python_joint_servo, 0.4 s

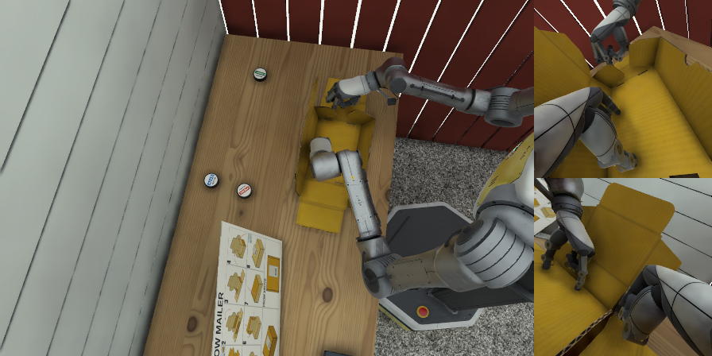R joints 12 13 -22 94 51 -43 -32, 620 -51 57, 25 41 -88, 61 63 47, 0, tips 22 47 87, 19 51 134, 7 47 80, -10 43 72. L joints 10 15 -30 102 26 -67 -12, 543 102 17, 0 2 -100, -68 73 1, 53, tips 11 -6 134, 13 -105 134, 7 -47 79, -11 -43 70. Torso joints 841. Base. Camera 260 577 1388, 26 -21 -94, -76 -64 -7
right.servo_j([0.216, 0.219, -0.379, 1.649, 0.892, -0.748, -0.557])
right.gripper.move(0.000)
right.move_thumb(0.022, 0.047, 0.087)
right.move_index(0.019, 0.051, 0.134)
right.move_middle(0.007, 0.047, 0.080)
right.move_ring(-0.010, 0.043, 0.072)
left.servo_j([0.181, 0.265, -0.520, 1.784, 0.450, -1.170, -0.217])
left.gripper.move(0.053)
left.move_thumb(0.011, -0.006, 0.134)
left.move_index(0.013, -0.105, 0.134)
left.move_middle(0.007, -0.047, 0.079)
left.move_ring(-0.011, -0.043, 0.070)
torso.move(0.841)
base.move(0.000, 0.000, 0.000)

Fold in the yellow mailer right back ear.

right.servo_j([0.244, 0.185, -0.563, 1.632, 0.561, -0.636, -0.292])
right.move_thumb(0.023, 0.047, 0.087)
right.move_index(0.019, 0.053, 0.134)
right.move_middle(0.007, 0.047, 0.081)
left.servo_j([0.177, 0.265, -0.525, 1.756, 0.456, -1.161, -0.226])
left.gripper.move(0.055)
left.move_thumb(0.011, -0.002, 0.134)
left.move_index(0.016, -0.100, 0.136)
